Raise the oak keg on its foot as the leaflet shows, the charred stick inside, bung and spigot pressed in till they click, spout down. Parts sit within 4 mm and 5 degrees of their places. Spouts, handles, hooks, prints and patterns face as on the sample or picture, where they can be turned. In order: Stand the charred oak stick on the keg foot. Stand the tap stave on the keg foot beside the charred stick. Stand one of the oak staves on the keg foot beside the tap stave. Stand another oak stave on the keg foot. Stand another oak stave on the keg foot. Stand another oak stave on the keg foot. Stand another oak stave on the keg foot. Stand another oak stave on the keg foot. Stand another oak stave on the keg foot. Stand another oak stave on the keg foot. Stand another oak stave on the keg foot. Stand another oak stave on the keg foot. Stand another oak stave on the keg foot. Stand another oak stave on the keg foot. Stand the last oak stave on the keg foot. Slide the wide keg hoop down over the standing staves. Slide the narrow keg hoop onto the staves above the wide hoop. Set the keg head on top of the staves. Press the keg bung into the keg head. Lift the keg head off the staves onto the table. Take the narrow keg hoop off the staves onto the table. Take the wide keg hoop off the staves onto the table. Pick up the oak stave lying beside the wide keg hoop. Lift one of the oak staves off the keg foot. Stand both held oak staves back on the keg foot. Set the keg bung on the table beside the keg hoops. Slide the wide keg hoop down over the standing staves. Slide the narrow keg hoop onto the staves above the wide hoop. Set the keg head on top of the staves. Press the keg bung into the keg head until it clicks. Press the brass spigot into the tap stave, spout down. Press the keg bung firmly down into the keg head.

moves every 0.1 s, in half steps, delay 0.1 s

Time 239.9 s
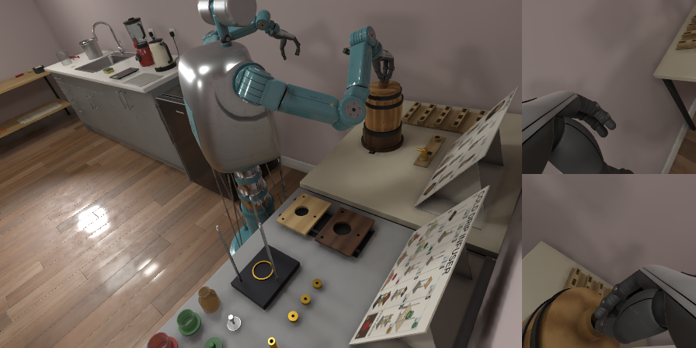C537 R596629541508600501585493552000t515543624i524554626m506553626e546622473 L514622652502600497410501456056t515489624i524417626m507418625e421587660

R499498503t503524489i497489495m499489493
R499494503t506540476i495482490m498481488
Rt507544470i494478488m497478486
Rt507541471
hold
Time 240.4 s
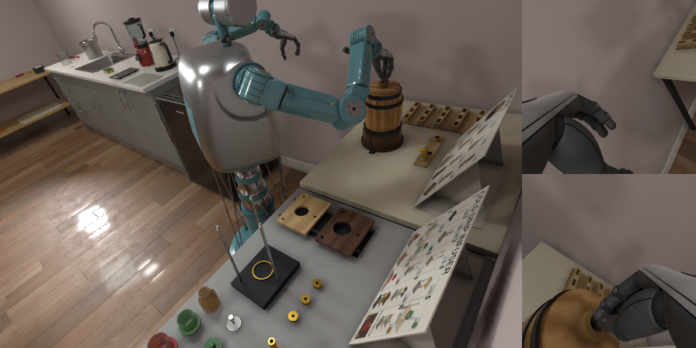C537 R596628542508600501585493552000t516550622i524551625m506549624e546622473 L514622652502600497410501456056t515489624i524417626m507418625e421587660

hold
hold
hold
Rt505533476i495482490m497483489
Rt503527482i496486493m498486492
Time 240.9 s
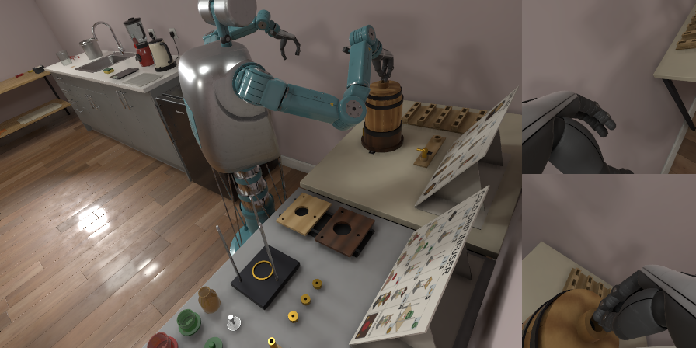C537 R596628542508600501585493552000t516551622i524551625m506549624e546622473 L514622652502600497410501456056t515489624i524417626m507418625e421587660

Rt502521487i498489495m498489494
Rt500513491i498493497m497493497
Rt497503497i498501501m496498500
Rt496497499i499503502m496501501
Rt498492502i501504503m500504503
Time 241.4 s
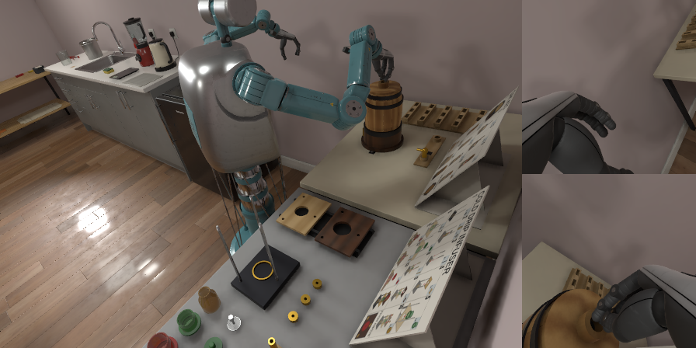C537 R596628542508600501585493552000t515552620i526550625m503548624e546622473 L514622652502600497410501456056t515489624i524417626m507418625e421587660

R500496500t498489502i501506502m500506502 L496500497497500504500
R500488500t498480503i501514502m500516503 L492500493493500508500
R500474500t498472503i500519501m499523502 L485502483485500514500
R500462500t499476502i500520500m501522501 L476504474478500522500
R500454500t500485501i498512499m502514500 L468504467469500529500
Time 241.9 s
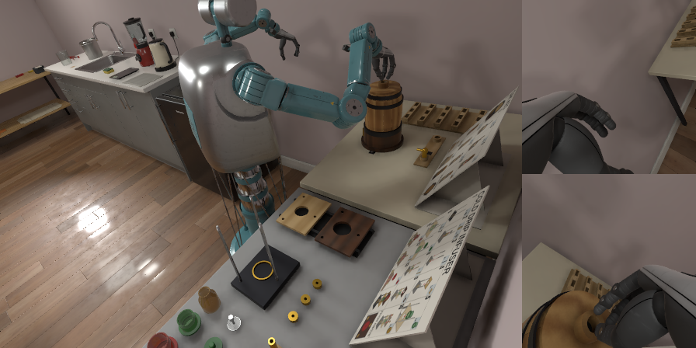C537 R596623542508600501585493552031t513524623i527570628m503570627e548619474 L510622648492599487411487457056t515489624i524417626m507418625e423587661

R500452500t501494500m502506499 L463506461465500533500
R500460500i498501499 L462506459464500536500
R500474500m501500499 L460508460464500536500
R500488500m501499499 L464508464467500532500
Ri500499499 L469508469473500527500
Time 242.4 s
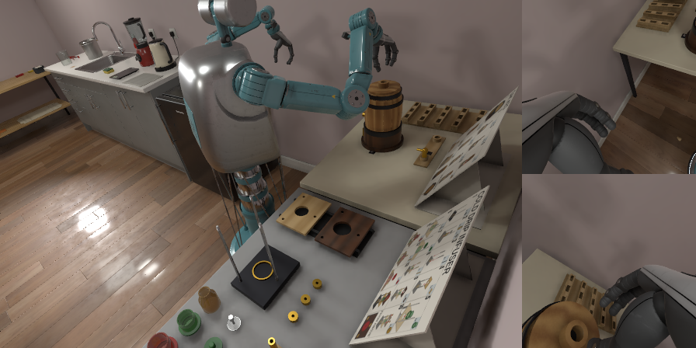C537 R596615542507600501585493552042t514518623i525575626m506576626e550614477 L500623637466585460419452466056t515489624i524417626m507418625e427588661

Rt501501501i499499499 L478504478480500519500
L487504487487500511500
L494502492494500505500
L498500496497500504500
L500500500
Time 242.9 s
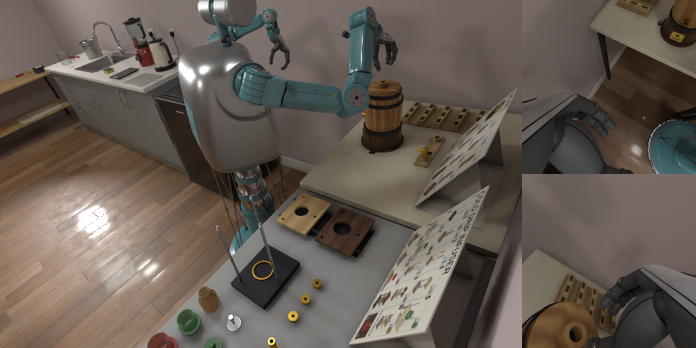C537 R595614542508600501585493552041t515519624i524574625m506575626e550614477 L495624633456574449426438473056t515489624i524417626m507418625e428589661

hold
hold
B500501497
B500504489
B500509479
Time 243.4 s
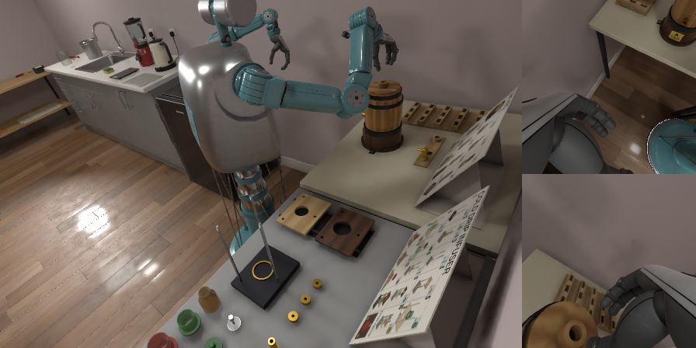C537 R595614539508600501586493550040t515519624i524574625m506575626e549614476 L497624632454574450426437475056t515489624i524417626m507418625e430589662

B500513469
B501517460
B501520451
R502500499 B502523443
B502526436
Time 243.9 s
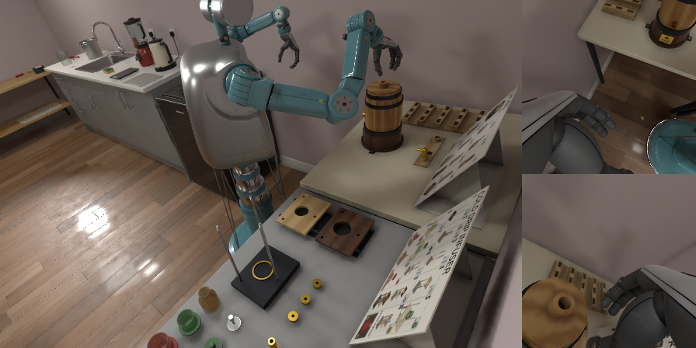C537 R593614524508600500593493536040t515519624i524574625m506575626e537614468 L510624631447574458423437487056t515489624i524417626m507418625e450589671

B502528431
B502529427
B502531423
B502532421
B503532420
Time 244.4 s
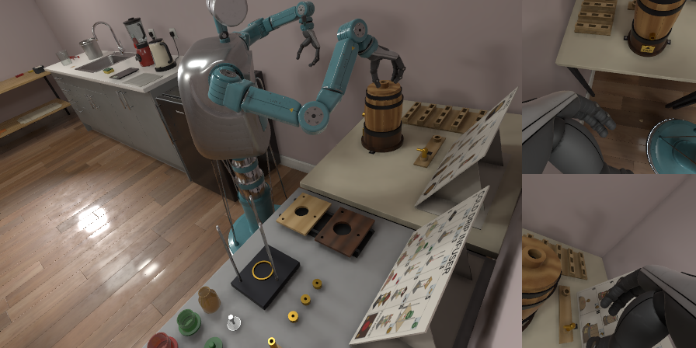C537 R583614498507600498599493509040t515519624i524574625m506575626e513614460 L533624624437574475423437509056t515489624i524417626m507418625e486589679

B503532421
B503531423
B502530426
B502528430
B502526436
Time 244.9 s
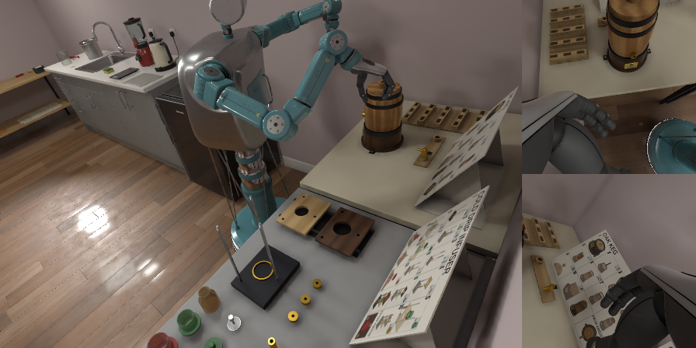C537 R565614475506600496598493480040t515519624i524574625m506575626e488614459 L554624610433574494428437531056t515489624i524417626m507418625e525589677

B502523442
B501520450
R500500500 B500517458
B500513467
B500509477
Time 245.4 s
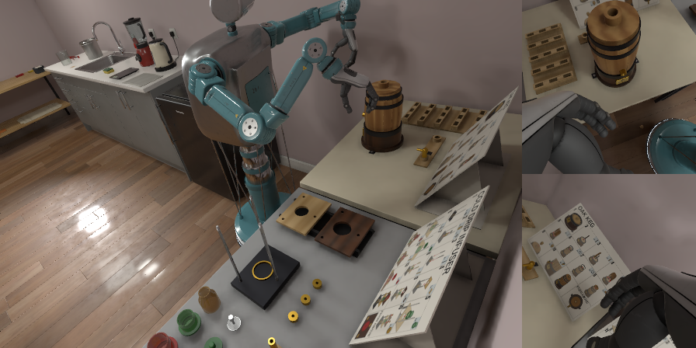C537 R551614464505600495592493463040t515519624i524574625m506575626e472614462 L565624599433574506435437543056t515489624i524417626m507418625e548589669

B500505487
hold
hold
hold
hold
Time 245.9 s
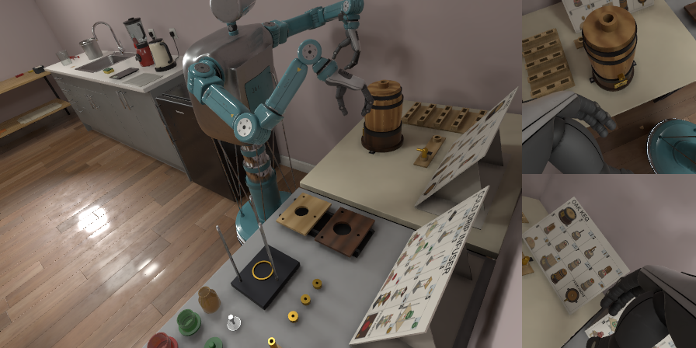C537 R550614462505600494592493460040t515519624i524574625m506575626e470614462 L566624597433574507436437544056t515489624i524417626m507418625e550589668

L505498491500500496500
L510498479500500491500
L519496462498502483500
L527494446497502475500
L534490429496502464500
L541490420496502460500
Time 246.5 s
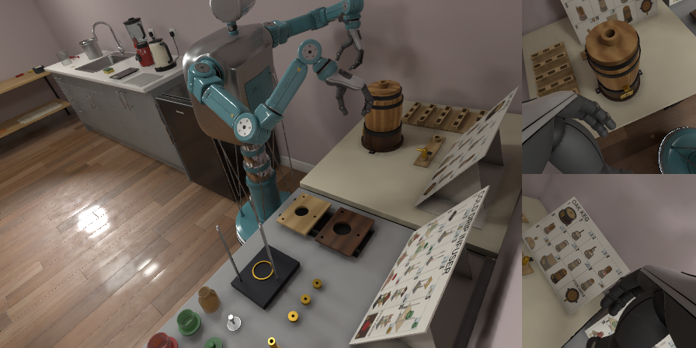C537 R550614463505600494592493460040t515519624i524574625m506575626e470614462 L571623588445583507428448546056t515489624i524417626m507418625e556590660

L542490414495502458500
L541490412493502459500
L541492412493504459500
L541494415495504458500
L539498421495502462500e518498442
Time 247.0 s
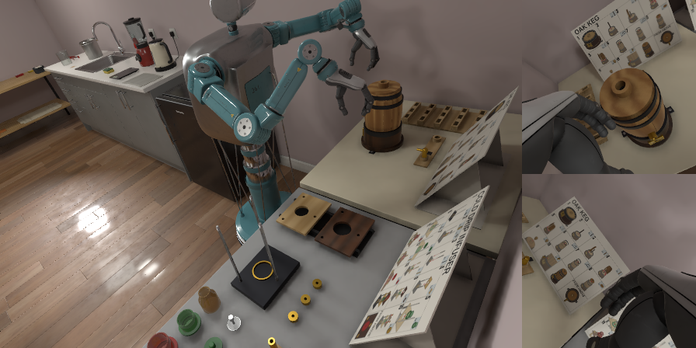C537 R550614463505600494592493460040t515519624i524574625m506575626e470614462 L584621565479598503416481550056t515489624i524417626m507418625e564591643

L537502426494502470500
L535510436496500479500
L532518442498500487500
L526520454
L521518465
